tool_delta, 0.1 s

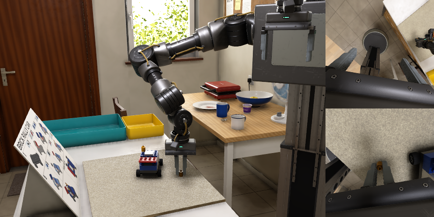R 53 529 1082, 0 100 0, -100 0 6, 15. L 347 96 905, 0 100 0, -82 0 57, 110. Base. Camera 560, -1 25 97, 100 3 0

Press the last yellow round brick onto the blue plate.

R500500499500500500485 L500500500 B500500500
